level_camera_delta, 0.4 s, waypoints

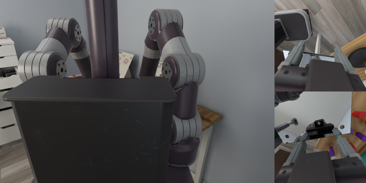R 21 479 704, -8 100 2, 26 0 97, 80. L -198 476 766, 8 100 -2, 26 0 97, 80. Base. Camera 600, 0 40 92, 100 -1 0

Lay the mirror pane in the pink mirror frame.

R493498504501502503499 L506500497500500498499 B500508508
